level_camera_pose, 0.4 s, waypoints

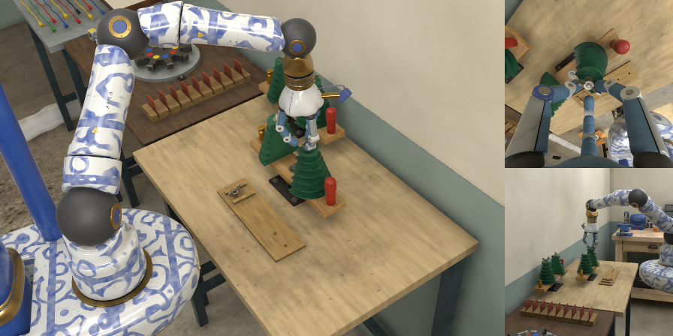R 28 851 1029, 1 100 0, -57 0 -82, 22, tips 0 -20 147, 15 10 147, -16 10 147. Base. Camera 1040, -7 67 74, 100 10 0
R507713507501600500443500418022t500500500i500500500m500500500 B500500500

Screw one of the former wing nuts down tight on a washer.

R507712507501600500449500414019t500496501i484500493
